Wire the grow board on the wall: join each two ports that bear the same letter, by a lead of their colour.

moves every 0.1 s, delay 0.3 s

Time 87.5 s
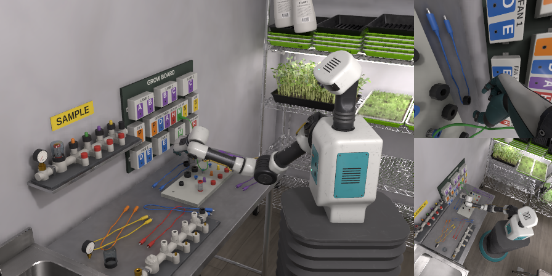C524 R477725706519574564404501527029t515516624i515577625m506544574r490540566l478539560e562712647

hold
hold
hold
R501501501
R500504504
R499509509
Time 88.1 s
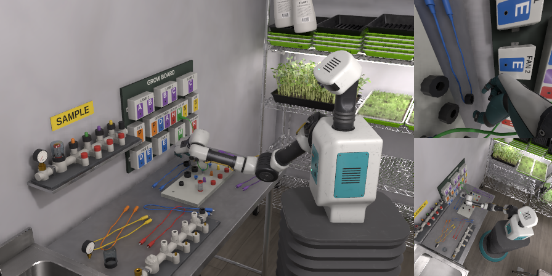C524 R477730713519574564404501528029t515516624i515577625m506544574r490540566l478539560e564710651

R499513511
R500517511
R500517508
R500514505
R501508502
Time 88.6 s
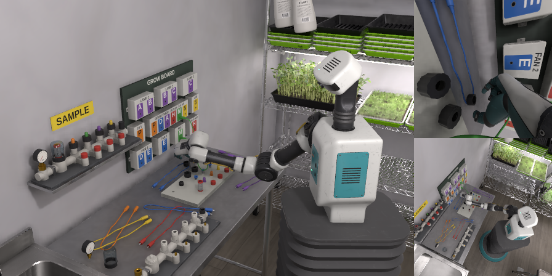C524 R477734717519574564404501528029t515516624i515577625m506544574r490540566l478539560e564710651

R501503500
hold
R501498499
Rt500505500i500495500
hold
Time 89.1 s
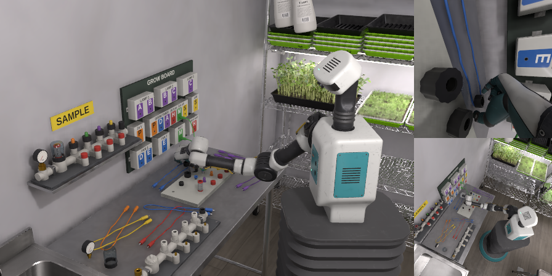C524 R476741720519574564404501528029t515516624i515577625m506544574r490540566l478539560e563710650

Rt500505500i500495500
Rt500504500i500495500
Rt500504500i500495500
Ri500495500
Rt500504500i500495500
